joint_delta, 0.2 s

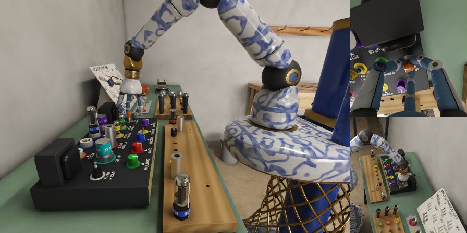R joints -7 41 -32 91 31 48 100, 589 -128 91, 15 0 -99, -71 -69 -11, 16, tips 0 -15 146, 16 3 146, -10 13 146. Torso joints 555. Base. Camera 435 577 318, -5 -95 -32, -100 5 1

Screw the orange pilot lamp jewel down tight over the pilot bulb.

R498499498502499497501485t500524486i468494480m520473481 B500500500
